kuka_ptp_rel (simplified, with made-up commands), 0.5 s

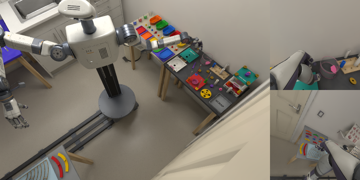R joints 41 123 -41 119 109 -46 8, 390 -488 405, 0 0 -100, 100 0 0, 96, tips 15 -12 123, 21 106 124, 4 106 125, -13 107 122, -28 104 102. L joints -19 24 83 82 20 -53 51, 94 844 108, 50 27 -82, 45 -89 -3, 17, tips 15 -24 125, 15 -69 125, 6 -43 74, -9 -40 65, -21 -40 59. Torso joints 791. Base. Camera 891 60 1276, -46 9 -88, 30 95 -6

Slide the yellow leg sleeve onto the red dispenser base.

L: PTP_REL {A1 4.18, A2 -0.04, A3 5.35, A4 -5.86, A5 -16.20, A6 1.38, A7 12.83}
L: GRIP(17.3)
